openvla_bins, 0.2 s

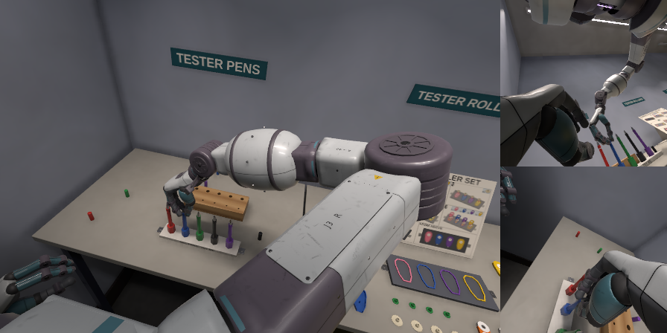R -219 146 802, 1 83 56, -90 -23 37, 2, tips 21 46 152, 34 69 154, 9 66 154. L -470 279 616, 71 -12 69, -28 86 43, 30, tips 22 -33 154, 30 -83 155, 6 -84 154. Base. Camera 1598, 8 -80 -60

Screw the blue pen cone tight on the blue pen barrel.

127 128 128 125 164 155 0 128 128 128 128 128 128 128 128 128 128 128 128 128 128 128 64 128 128 128 128 128 128 128 128 128 128 128 128
